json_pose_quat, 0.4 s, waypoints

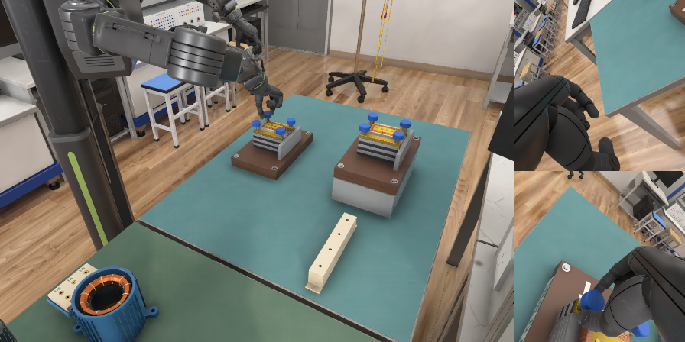R 475 -82 111, 0 0 -100, 77 64 0, 14, tips 15 21 104, 12 58 106, 6 37 59, -8 34 54, -18 34 49. L 453 289 181, 0 0 -100, -93 38 0, 16, tips 14 -20 90, 14 -59 92, 5 -36 62, -8 -34 55, -18 -33 50. Base. Camera 354 -1074 617, 7 81 -58, 99 -11 -3
{"right": {"position": [0.475, -0.082, 0.111], "rotation": [0.001, 0.424, 0.906, 0.002], "gripper": 0.014, "thumb": [0.015, 0.021, 0.104], "index": [0.012, 0.058, 0.106], "middle": [0.006, 0.037, 0.059], "ring": [-0.008, 0.034, 0.054], "little": [-0.018, 0.034, 0.049]}, "left": {"position": [0.453, 0.289, 0.181], "rotation": [0.001, -0.558, 0.830, -0.002], "gripper": 0.016, "thumb": [0.014, -0.020, 0.090], "index": [0.014, -0.059, 0.092], "middle": [0.005, -0.036, 0.062], "ring": [-0.008, -0.034, 0.055], "little": [-0.018, -0.033, 0.050]}, "base": [0.000, 0.000, 0.000]}

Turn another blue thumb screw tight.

{"right": {"gripper": 0.008, "thumb": [-0.002, 0.025, 0.105], "index": [0.028, 0.053, 0.106], "ring": [-0.008, 0.034, 0.053]}, "left": {"gripper": 0.015, "thumb": [0.014, -0.019, 0.090], "index": [0.015, -0.058, 0.092], "middle": [0.006, -0.036, 0.062], "little": [-0.018, -0.033, 0.049]}}
